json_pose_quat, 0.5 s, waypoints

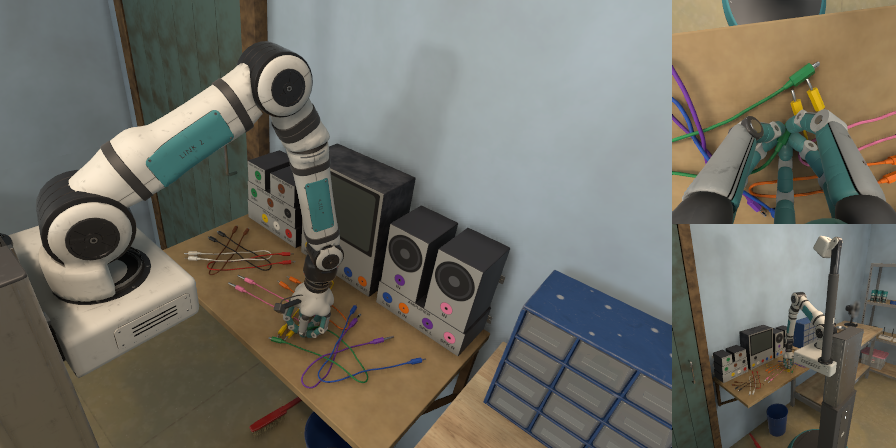R 451 -75 19, -11 10 -99, 88 48 -5, 9, tips 0 -11 146, 17 -6 144, 7 10 146, -6 12 145, -13 -5 145. Base. Camera -96 -623 853, 63 55 -55, 69 -72 7
{"arm": {"position": [0.451, -0.075, 0.019], "rotation": [0.072, -0.511, -0.857, -0.015], "gripper": 0.009, "thumb": [0.000, -0.011, 0.146], "index": [0.017, -0.006, 0.144], "middle": [0.007, 0.010, 0.146], "ring": [-0.006, 0.012, 0.145], "little": [-0.013, -0.005, 0.145]}, "base": [0.000, 0.000, 0.000]}

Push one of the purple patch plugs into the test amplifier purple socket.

{"arm": {"position": [0.453, -0.080, 0.091], "rotation": [0.067, -0.511, -0.857, -0.014], "gripper": 0.000, "thumb": [0.000, 0.003, 0.138], "index": [0.004, 0.000, 0.137], "middle": [-0.004, -0.007, 0.133], "ring": [0.001, -0.005, 0.135], "little": [0.004, 0.004, 0.134]}}
